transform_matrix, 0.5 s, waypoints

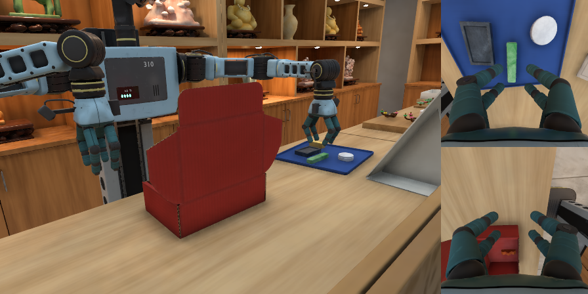R 433 -225 151, 0 0 -100, -100 0 0, 50, tips 18 -33 131, 19 33 131, -19 33 131, -19 -33 131. L 487 458 81, 0 0 -100, 100 5 0, 36, tips 19 26 131, 19 -26 131, -19 -26 131, -19 26 131. Base. Camera 1047 -365 342, -77 57 -28, 60 80 -4
right matrix: 0.003 -1.000 -0.001 0.433 -1.000 -0.003 -0.002 -0.225 0.002 0.001 -1.000 0.151; gripper: 0.050; thumb: 0.018 -0.033 0.131; index: 0.019 0.033 0.131; middle: -0.019 0.033 0.131; ring: -0.019 -0.033 0.131
left matrix: -0.048 0.999 0.000 0.487 0.999 0.048 0.000 0.458 0.000 0.000 -1.000 0.081; gripper: 0.036; thumb: 0.019 0.026 0.131; index: 0.019 -0.026 0.131; middle: -0.019 -0.026 0.131; ring: -0.019 0.026 0.131
base: 0.000 0.000 0.000

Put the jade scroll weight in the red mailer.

left matrix: -0.048 0.999 0.000 0.488 0.999 0.048 0.000 0.457 0.000 0.000 -1.000 0.021; gripper: 0.035
